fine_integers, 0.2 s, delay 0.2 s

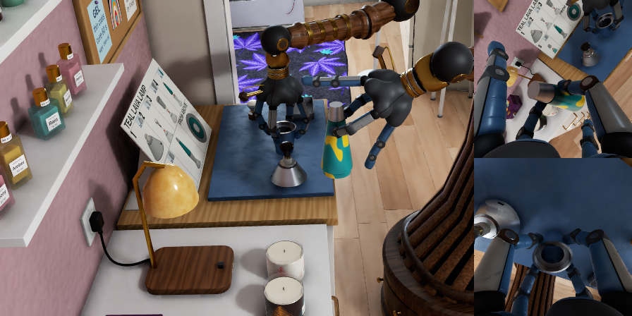R 620 -24 81, 0 0 -100, -52 -85 0, 64, tips 0 -40 179, 40 0 178, 0 43 178, -44 0 179. L 551 337 287, 73 -38 -57, -46 -89 0, 37, tips 0 26 178, 124 0 174, 0 -30 178, -124 0 174. Base. Camera 887 1554 993, -7 -85 -53, -98 14 -10
61971,-2424,8109,30202,-8529,-45,6401,0,-4046,17863,4004,15,17785,-16,4315,17830,-4367,-31,17860,55146,33652,28728,25292,-6136,13313,3662,0,2617,17787,12377,2,17429,4,-3005,17809,-12377,0,17429,0,0,0

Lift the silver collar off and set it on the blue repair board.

61999,-2415,7932,30213,-8528,-24,6256,0,-4056,17865,4008,17,17785,21,4362,17835,-4372,-40,17861,55126,33654,28839,25294,-6145,13327,2198,0,314,16451,12887,2,17018,240,395,15709,-12890,0,17016,-1,0,4
